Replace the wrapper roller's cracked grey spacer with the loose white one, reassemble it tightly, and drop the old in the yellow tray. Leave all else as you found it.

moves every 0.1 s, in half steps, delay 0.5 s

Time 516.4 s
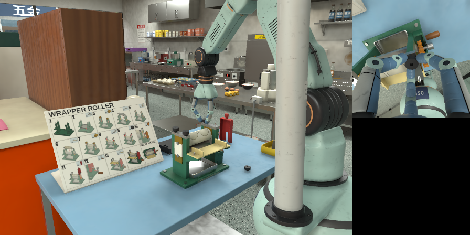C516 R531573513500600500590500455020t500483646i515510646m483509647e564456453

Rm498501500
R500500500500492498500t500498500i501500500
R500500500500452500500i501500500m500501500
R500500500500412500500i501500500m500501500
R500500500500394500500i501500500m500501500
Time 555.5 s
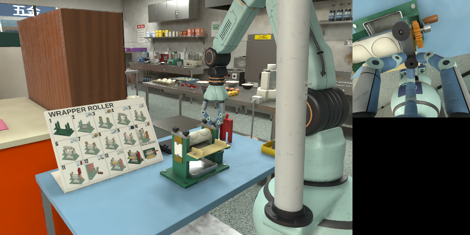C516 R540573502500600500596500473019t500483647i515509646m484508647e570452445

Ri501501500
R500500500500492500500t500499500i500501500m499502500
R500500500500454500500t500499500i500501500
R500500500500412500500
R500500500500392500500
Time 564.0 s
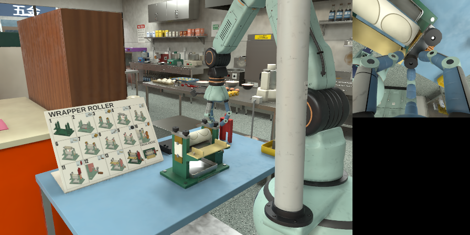C516 R540573502500600500552500585032t500476647i520512646m479512647e570451445

R500500500500388500500
R500500500500388500500
R500500500500388500500
R500500500498390500500
R500500500498390500500
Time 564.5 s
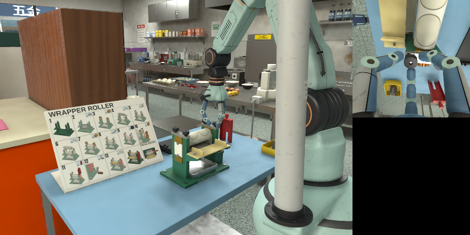C516 R540573502500600500443500582032t500476647i520512646m479512647e570452445

R500500500500390500500
R500500500500386500500
R500500500500386500500
R500500500500388500500
R500500500500390500500
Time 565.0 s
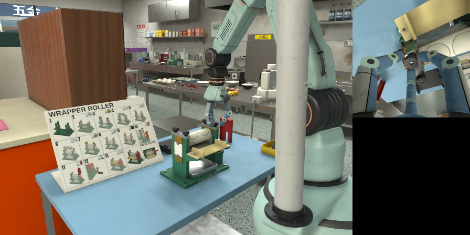C516 R540573502500600499400500503032t500476647i520512646m479512647e570452445

R500500500500388500500t500505500i496498501m505497500
R500500500500388500500
R500500500500396500500t500505500i496498500
R500500500500436500500t500505500i495497500
R500500500500476500500t500505500i499499500m500500499
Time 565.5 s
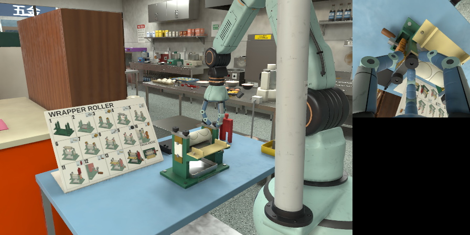C516 R540573502500600500456500410032t500476647i520512646m479512647e570452445

Rt500501499i498498499m503499499
Rt500504497i493496496m508496496
R500500498500508500500t500507496i489493494m513493495
R500498500500544500500t500512494i484491491m517491491
R500498500500584500500t500511495i486493492m514492492
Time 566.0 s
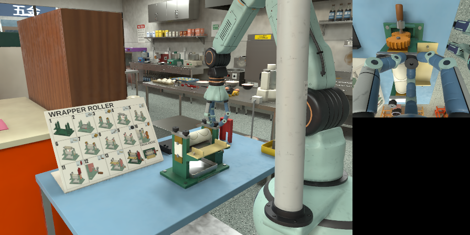C516 R540573502500600500525500403022t500482647i517510647m483509647e570452445

R500498500500602500500t500509496i487495494m512493494
R500498500500606500500t500510496i485495493m513491493
R500498500500606500500t500512495i483494492m515490492
R500498500500606500500t500512494i482493491m516490491
R500498500500608500500
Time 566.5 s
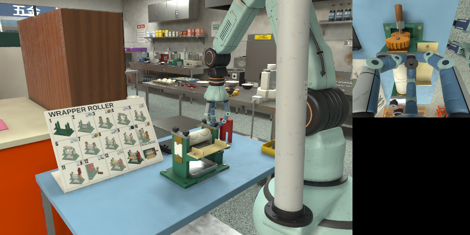C516 R540573502500600500503500400019t500483646i516508646m485509646e570452445

R498498500500606500500i483493491
R498498501500606498500
R500498502500606498500
R500498502502606500500
R500498502502606500500i482494491m515489491
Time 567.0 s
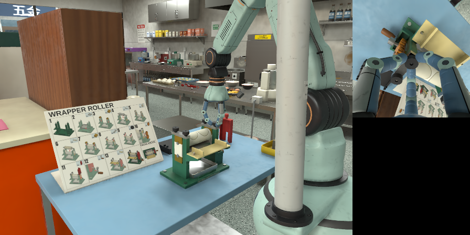C516 R541573502500600499419499442019t500483646i516508646m485509646e570452445

R500498502500606500500
R500498502500606500500
R500498502500608500500
R500498502502606500500
R501498502502604500500
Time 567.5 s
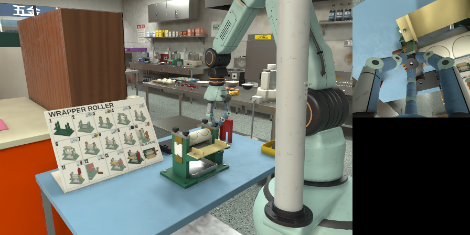C516 R540573502500600500407500537019t500483646i516508646m485509646e570452445

R501498502500606500500
R501498502500608500500i482496491
R502498500500606500500
R502498500502606500500
R502498500500606500500t500511496i484498493m512490493
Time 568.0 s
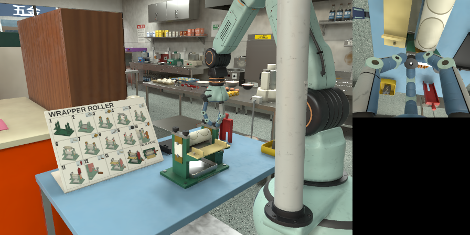C516 R540573502500600500480500598019t500483646i515508646m484508646e570452445

R500498500500606500500t500512495i482497492m514489492
R500498500500608500500t500512494i481497491m514488491
R500498500502608500500m514487491
R500498500500600500500t500512494m513485491
R500498502500562500500
